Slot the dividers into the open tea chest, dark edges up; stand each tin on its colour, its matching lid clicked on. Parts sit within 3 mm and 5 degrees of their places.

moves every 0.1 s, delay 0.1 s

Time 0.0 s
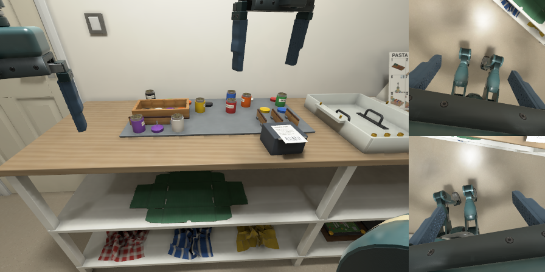C532 R529519338501600500592499540110e585485293 L441536304499600500592501540110e399493243 E476532

hold
R500497500 L500497500
R500490500e500491500 L500490500e500491500
R500482500e500482500 L500482500e500482500
R500476500e499476500 L500476500e500477500
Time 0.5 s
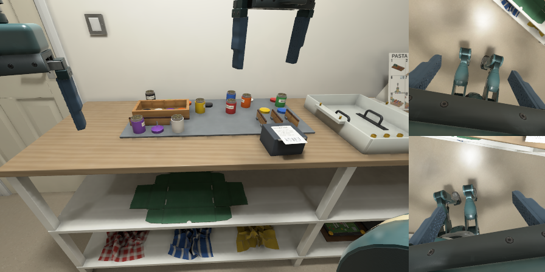C532 R529518338501600500592499540110e585484292 L441535304499600500592501540110e399493243 E476532

R500476500e499477500 L500476500e501477500
R500478500e500478500 L500478500e500478500
R500485500e502481501 L500485500e499481500
hold
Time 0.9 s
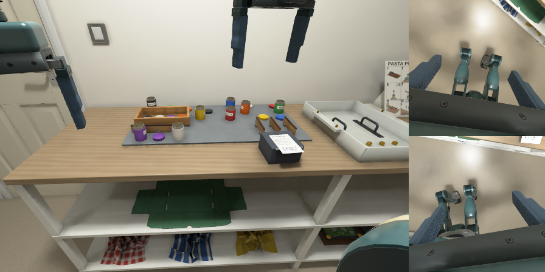C532 R529519338501600500592499540110e585484293 L441535304499600500592501540110e399493243 E476532

hold
hold
hold
hold
B500500499
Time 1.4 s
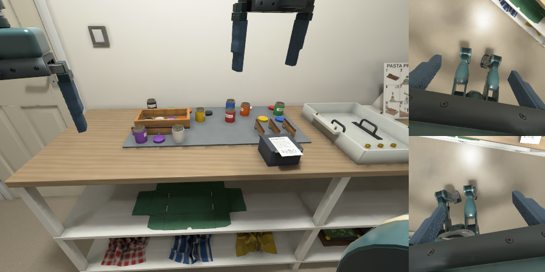C532 R529519339501600500592499540110e585485293 L441536304499600500592501540110e398493243 E476532

B502500495
B505501488
B509501479
B512501471
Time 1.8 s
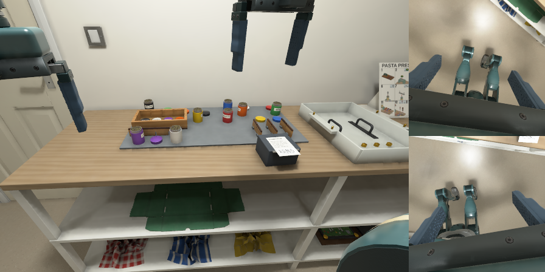C532 R529519339501600500592499540110e585485293 L441536304499600500592501540110e399493243 E476532

B515501463
B518502456
B521502448
B523502442
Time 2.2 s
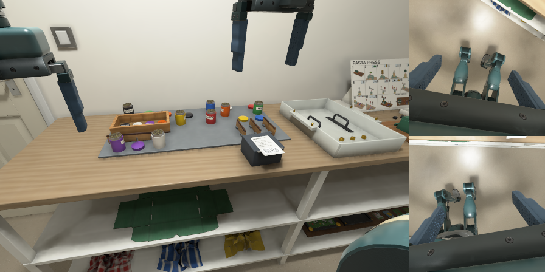C532 R529519339501600500592499540110e585485293 L441536304499600500592501540110e399493243 E476532

B525502436
B528502431
B530502426
B532502422
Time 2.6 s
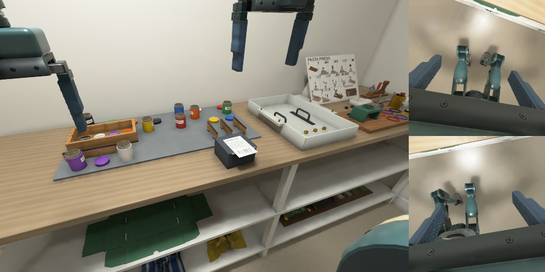C532 R529519338501600500592499540110e584485293 L441536304499600500592501540110e399493239 E476532

B532502419
B533502416
B534502415
B535502414
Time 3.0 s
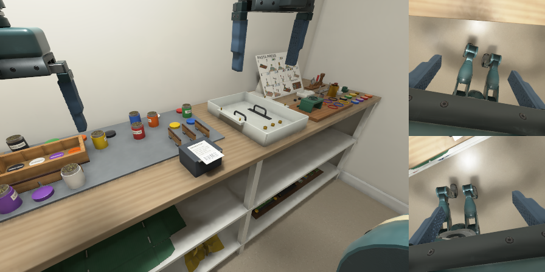C532 R529519339501600500592499540110e585485293 L441536304499600500592501540110e399493243 E476532

B536502413
B535502413
B534502415
B533502417
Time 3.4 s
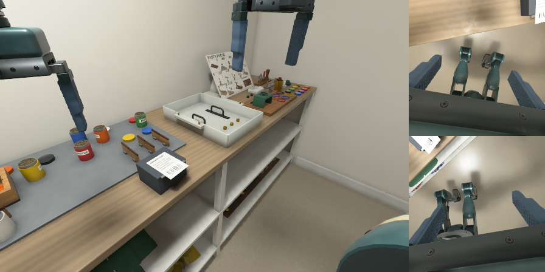C532 R529519339501600500592499540110e584485294 L441536304499600499592501540110e399493239 E476532

B533502420
B531502424
B529501428
B527501433
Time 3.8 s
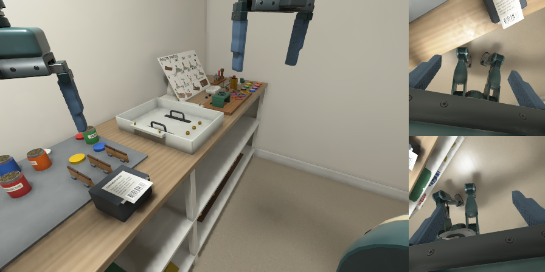C532 R529519338501600500592499540110e585485292 L441536304499600499592501540110e399493243 E476532

B525502438
B522502445
B519502451
B516502459
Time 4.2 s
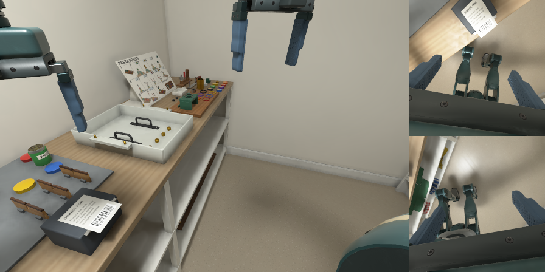C532 R529519338501600500592499540110e585485292 L441536304499600499592501540110e399493243 E476532

B514502466
B511501474
B507500482
B503500491
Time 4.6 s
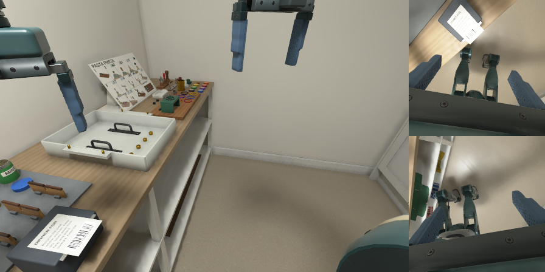C532 R529519338501600500592499540110e585485292 L441536304499600499592501540110e399493243 E476532

hold
hold
hold
hold
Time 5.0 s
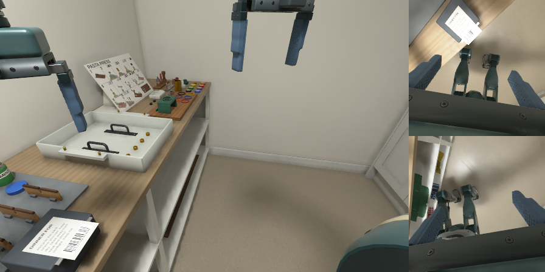C532 R529519338501600500592499540110e585485293 L441536304499600500592501540110e398493243 E476532

E502500
E516502
E542504
E576508
E609511
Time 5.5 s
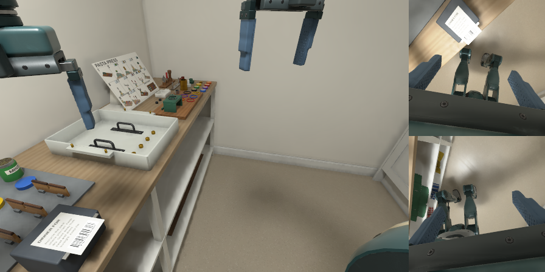C533 R544519334501600500596499527110e593484281 L452535311499600500596501528110e402493257 E484533

E635513
E650515
E652515
E643514
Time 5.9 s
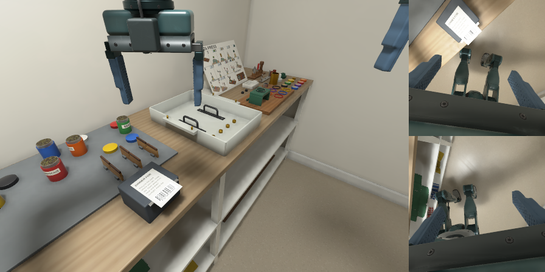C536 R596518293501600499595499469110e607483221 L507534325499600500595501470110e435491307 E518536

E621512
E590509
E553505
hold
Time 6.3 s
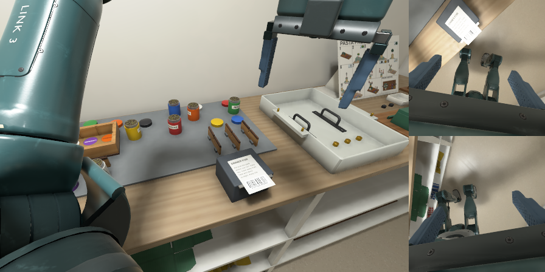C539 R614517247500600499573499432110e595482177 L547533314499600501574501432110e475490328 E543539

hold
hold
hold
hold
hold
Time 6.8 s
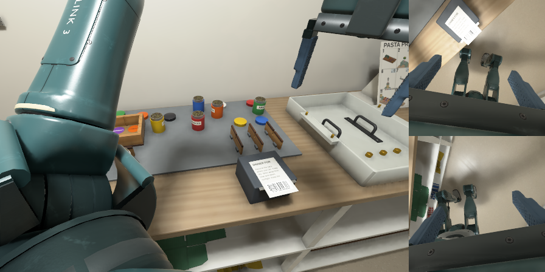C539 R615517243500600499571499429110e593482174 L550533312499600501571501430110e478490329 E545539

L498508509500496500460
L495518518501492500460
L491528529501488500460
L490533534502485499460
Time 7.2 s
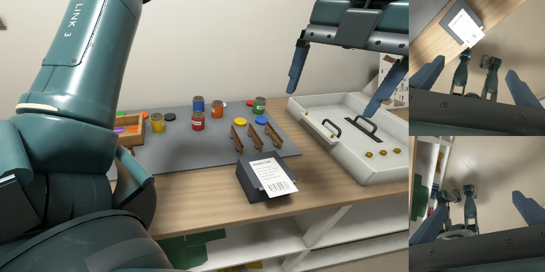C539 R615517243500600499571499429110e593482174 L548540319499600501578501437092e475493332 E545539

L489536538502483499460e482515513
L489537538502484499462e484514512
L489537538502484499500e486515511
L489536537502484499500e488516511
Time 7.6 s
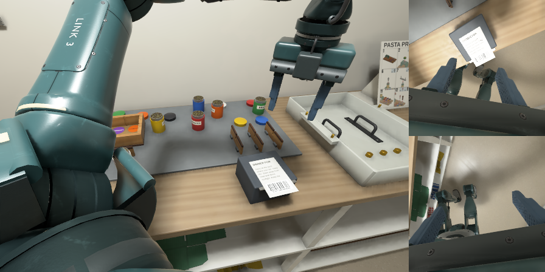C539 R615517243500600499571499429110e593482174 L543557336500600504592502460051e468500338 E545539

L489537537502483499500e489517510
L490536537502483499500e491516509
L489536538502484499500e493516508
L489536538502484499500
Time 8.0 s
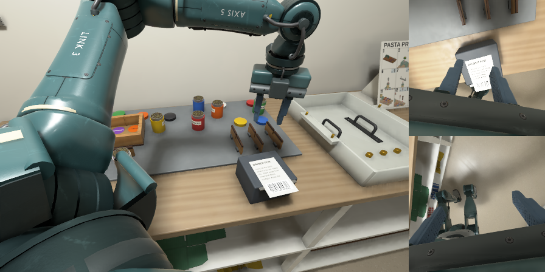C539 R615517243500600499571499429110e593482174 L539570350500600507598501480045e464507342 E545539

L489536538502484499500
L489537537502484500500
L489536537502484500500e498526510
L489535536502484499500e498525509
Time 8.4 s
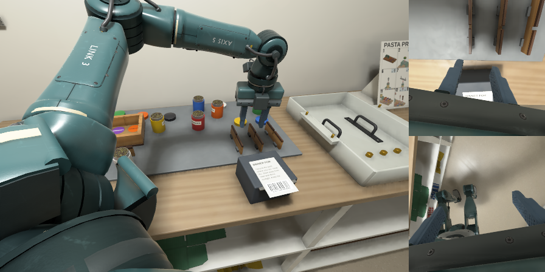C539 R615516243500600499571499430110e593482174 L534585365498600509600501503045e463515345 E545539

L491529530501486499500
L494521522501490499500
L497510511
L499503504
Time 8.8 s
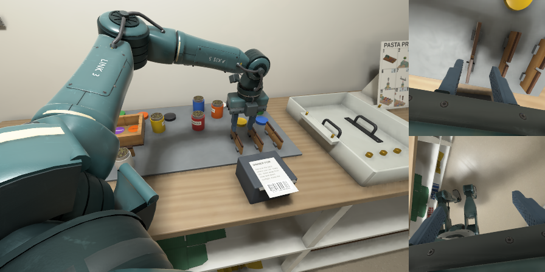C539 R615517243500600499571499429110e593482174 L531595375498600510598500518045e463521347 E545539

hold
hold
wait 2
L497509496500500500484
L494519493e493513503
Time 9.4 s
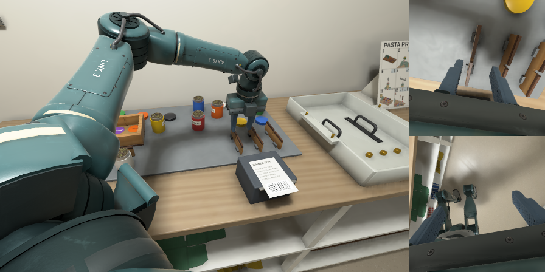C539 R615517243500600499571499429110e593482174 L531596374498599510598500517042e462521347 E545539

L494529493e494518504
L496532496
L498527498
L499519499
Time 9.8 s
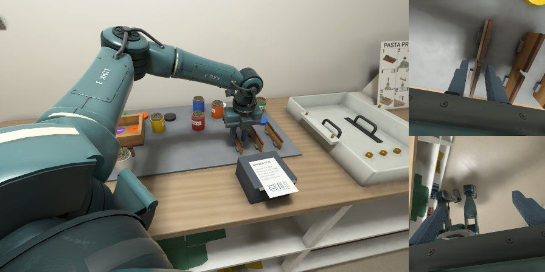C539 R615517243500600499571499429110e593482174 L529608372498600510598500518029e461528348 E545539

L500509500
L500504500
hold
L500500500500500500472
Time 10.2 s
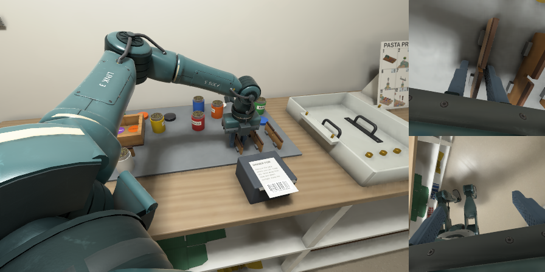C539 R615517243500600499571499429110e593482174 L529610372498599510598500517029e462529349 E545539

hold
hold
hold
hold
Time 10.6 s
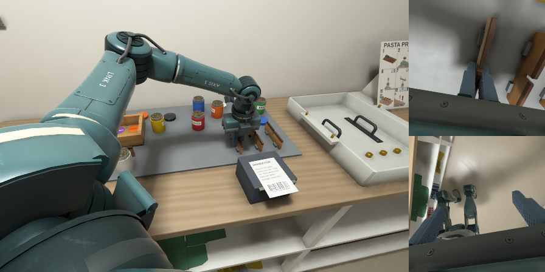C539 R615517243500600499571499429110e593482174 L529610372499599510598500517006e462529348 E545539

hold
hold
hold
L499487500
L496473500
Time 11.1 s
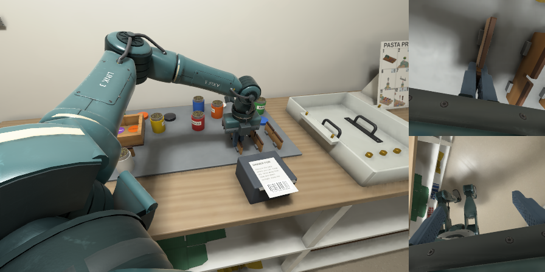C539 R615517243500600499571499429110e593482174 L529609372499599510598500517005e461528348 E545539

L488460500
L478458500
L465464501
L455473501e455496490
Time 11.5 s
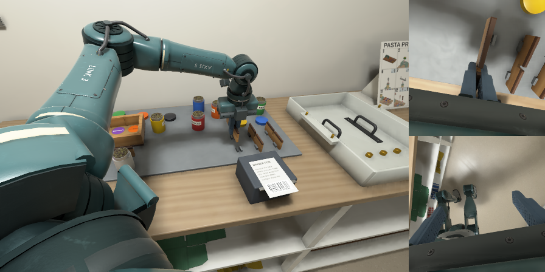C539 R615517243500600499571499429110e593482174 L521593372499599510598499517005e450524346 E545539

L449484501e451502487
L447491501e450512485
L446496501e452523484
L445499501
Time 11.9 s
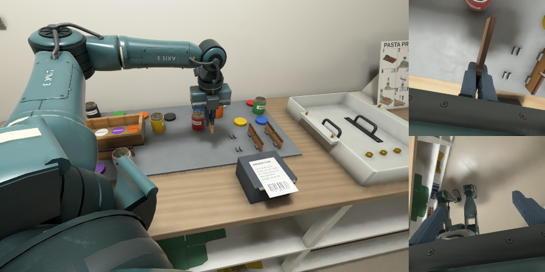C539 R615516243500600499571499429110e593482174 L499587373499599510598499518005e429528340 E545539

L444500501500499501500
L445500501
L445500502
L445501502
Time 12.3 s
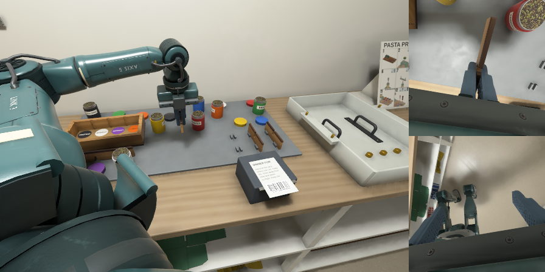C539 R615517243500600499571499429110e593482174 L476588373499599510598500518005e412540330 E545539

L445501501
L445500501
L445500501e481528471
L445501501500499500500e483522471
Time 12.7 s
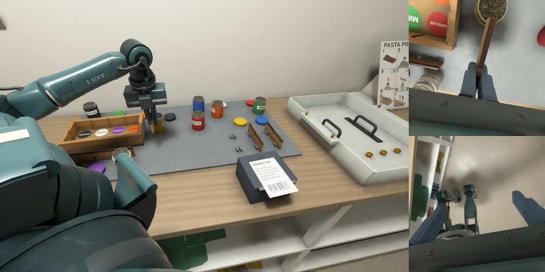C539 R615517243500600499571499429110e593482174 L453588374498599510598500518005e402552317 E545539

L446501501e483509472
L445500502500499501500e483496473
L446500502e485493475
L446500502e487492476
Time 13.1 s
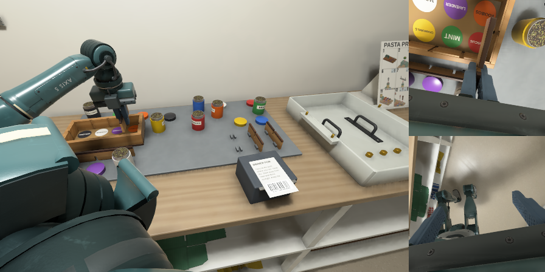C539 R615517243500600499571499429110e593482174 L430588374498600510598500519005e395553306 E545539

L446500501e489494478
L445501501501499500500e490491479
L446504501
L449507501
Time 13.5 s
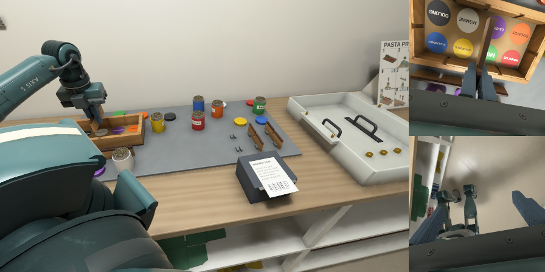C539 R615516243500600499571499429110e593482174 L405588375499599510598499520005e391550298 E545539

L461512501
L475515501
L489511501
hold
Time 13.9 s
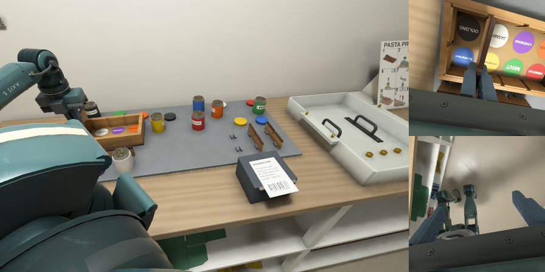C539 R615516243500600499571499429110e593482174 L396593375498599510598499520005e390550295 E545539

hold
hold
L503506505499500501500
L505512509
L505514507499500501500
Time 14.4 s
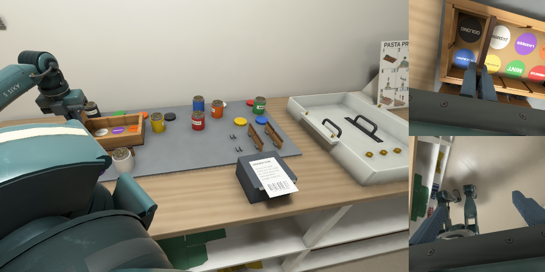C539 R615516243500600499571499429110e593482175 L397595376498600509598501520005e391549297 E545539

L502514503
L501519500e501506501
L500524500
L500523500
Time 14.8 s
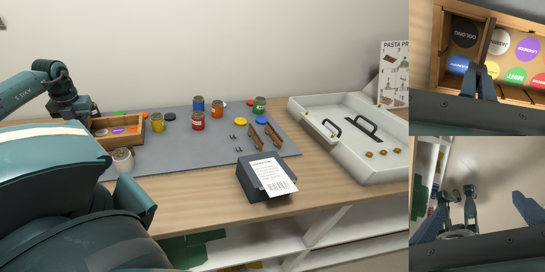C539 R615517243500600499571499430110e593482174 L397602377497600509598501520005e391551298 E545539

L500518500
L500510500
hold
hold
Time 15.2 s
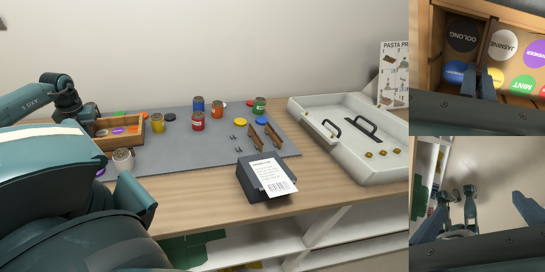C539 R615517243500600499571499429110e593482174 L397608377497600509598501520005e391552298 E545539

hold
L500503500500500500519
hold
hold
hold
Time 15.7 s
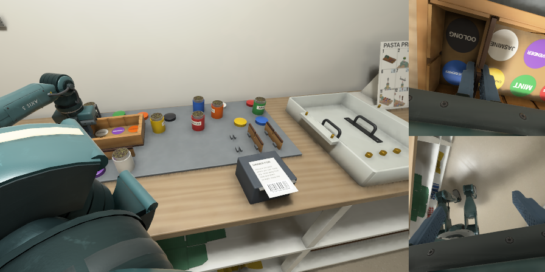C539 R615517243500600499571499429110e593482174 L397609377497600509598501520019e391552298 E545539

hold
hold
L500492500
L500479500
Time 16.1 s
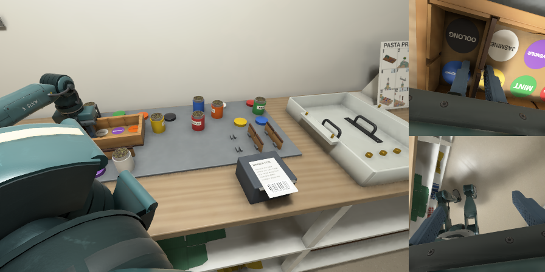C539 R615517243500600499571499429110e593482174 L397607377497600509598501520024e391551297 E545539

L502464500500500500520e500497502
L504453500e501496505
L516457499499500500500e502495507
L536474499e504496512
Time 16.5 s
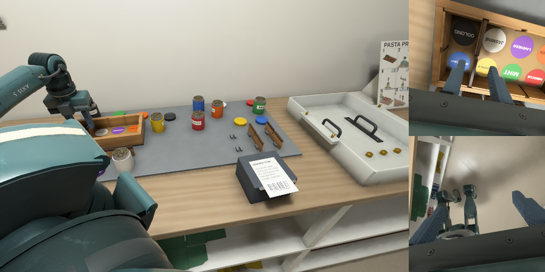C539 R615516243500600499571499429110e593482175 L402590377497600509598501520044e392549299 E545539

L552490500
L558498500499501500500
L558500499498501499500
L558500499
